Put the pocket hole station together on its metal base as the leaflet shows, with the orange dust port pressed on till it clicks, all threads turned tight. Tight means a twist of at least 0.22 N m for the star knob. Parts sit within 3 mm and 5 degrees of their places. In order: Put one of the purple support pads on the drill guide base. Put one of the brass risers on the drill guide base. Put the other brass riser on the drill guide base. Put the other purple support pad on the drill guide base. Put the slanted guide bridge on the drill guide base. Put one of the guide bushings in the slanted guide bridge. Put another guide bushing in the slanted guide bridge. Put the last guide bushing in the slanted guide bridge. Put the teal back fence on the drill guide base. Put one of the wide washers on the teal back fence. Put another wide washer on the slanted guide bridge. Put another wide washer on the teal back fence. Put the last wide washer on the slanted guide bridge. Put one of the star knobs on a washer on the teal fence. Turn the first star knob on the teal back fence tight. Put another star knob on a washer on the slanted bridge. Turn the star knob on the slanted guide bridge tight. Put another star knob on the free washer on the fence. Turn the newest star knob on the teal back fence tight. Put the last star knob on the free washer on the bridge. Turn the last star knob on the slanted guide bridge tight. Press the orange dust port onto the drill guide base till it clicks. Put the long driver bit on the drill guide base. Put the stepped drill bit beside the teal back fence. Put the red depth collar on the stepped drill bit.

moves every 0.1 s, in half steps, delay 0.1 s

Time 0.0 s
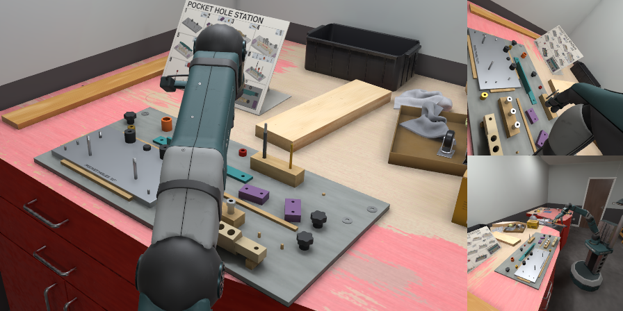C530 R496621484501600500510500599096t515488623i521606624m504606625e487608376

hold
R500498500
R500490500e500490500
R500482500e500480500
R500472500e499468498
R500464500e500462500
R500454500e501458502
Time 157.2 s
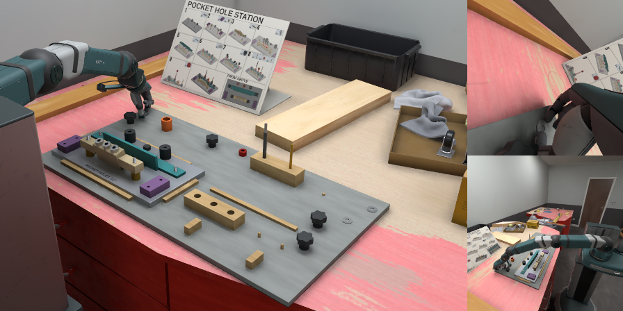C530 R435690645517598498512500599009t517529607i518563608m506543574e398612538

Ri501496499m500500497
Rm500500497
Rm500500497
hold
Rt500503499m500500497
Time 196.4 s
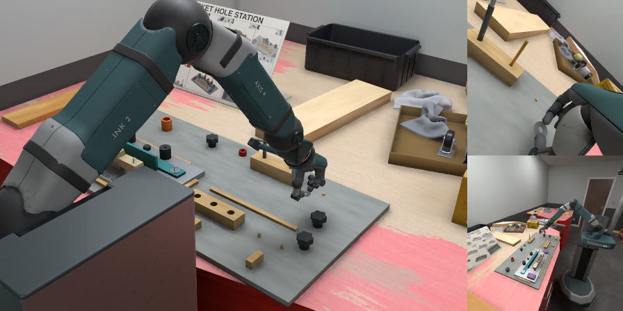C530 R541675519501600500570499571011t517526607i518558608m507544567e481561452

R385490535500480500500i501495497m500500498
R385490535500480500500
R384490538499478503500
R384490538499478503500m500501499
R383490536500478500500
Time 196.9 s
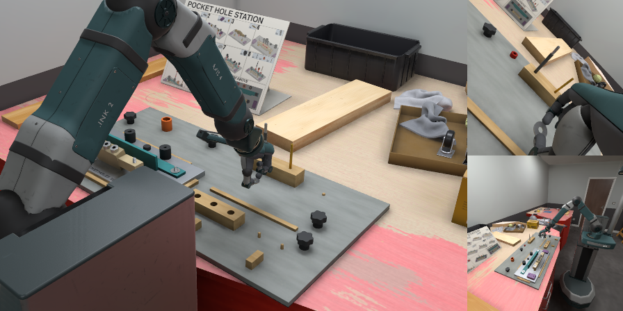C530 R513673527500600500557500582011t517526607i519558608m507544566e468553454

R385490535500478500500
R383490536501478502500
R383488536501476502500
R383488536500476500500
R383490536500476500500
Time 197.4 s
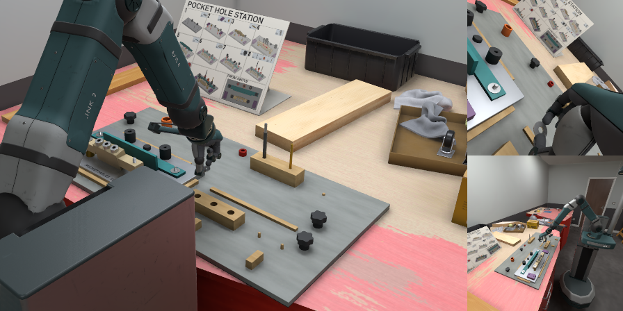C530 R484670536501600500539499592011t517526607i519558608m507545565e456549456

R383490536501476502500
R383490536501476502500
R383492536501478502500
R385496533501478502500
R402502527500480500500
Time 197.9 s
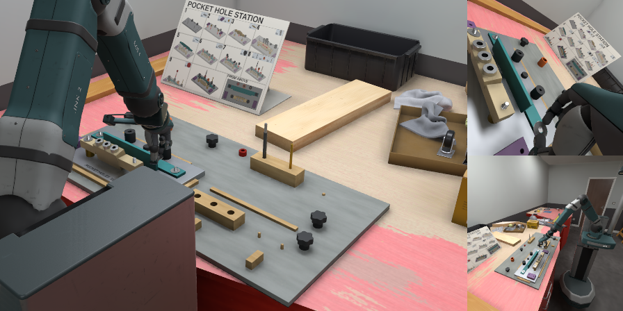C530 R456668544500600501519499598011t517526607i519558608m507545565e444548459

R429508520500486500500
R456510513500492500500
hold
R492502501
hold
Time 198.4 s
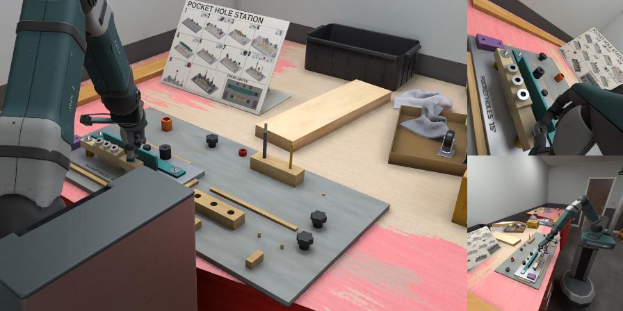C530 R443669548500600500510500600011t517526607i519558608m507545565e438550462

hold
R498500501500500500500
hold
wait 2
R503506501499502503500
R506510500499504503500
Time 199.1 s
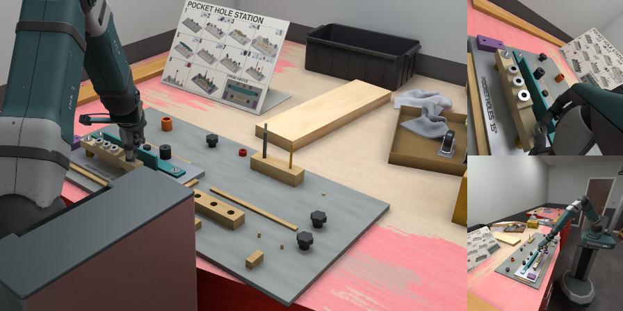C530 R443669548500600501510499600011t517526607i519558608m507545565e438550462

R506512500499504503500
R502508499
R500506500
R500506500
R500506500
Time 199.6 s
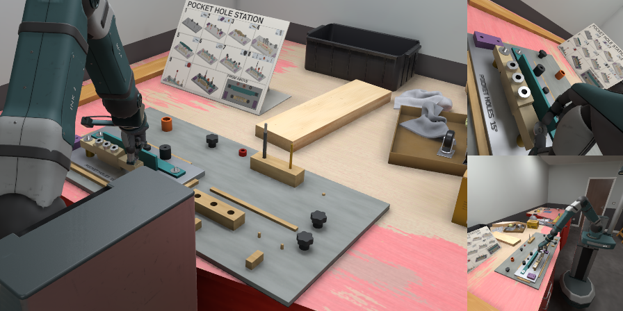C530 R444671548499600500512500599011t517526607i519558608m507545565e439551463

hold
hold
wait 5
R502506499
R502512499
hold
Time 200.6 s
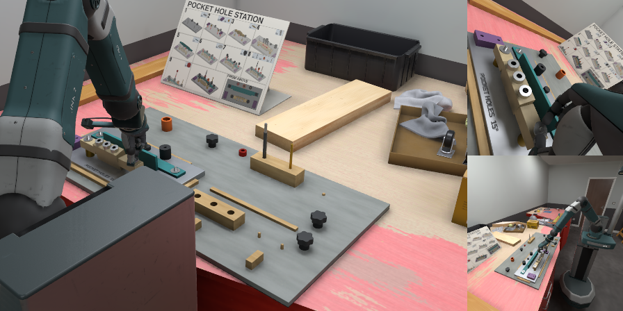C530 R444672548499600500512500599011t517526607i519558608m507545565e439552464

R500504500
hold
hold
Ri500498499
Rt500501500i500499500
Rt500498500i500502500
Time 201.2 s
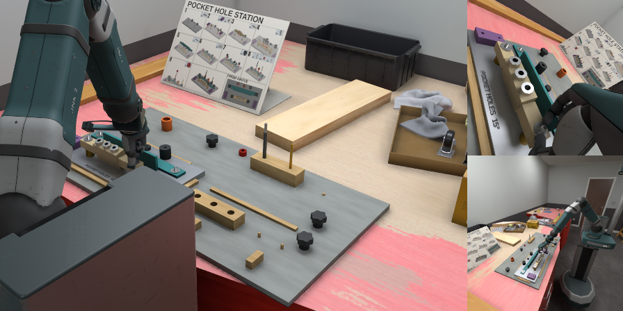C530 R444674548499600500512500599011t517526607i518559608m507545565e439552464

Rt500495501i500504500
Rt499491501i499513499m500499502
Rt499497499i498511499m500499505
Rm500500506
Rt500502498m499500506
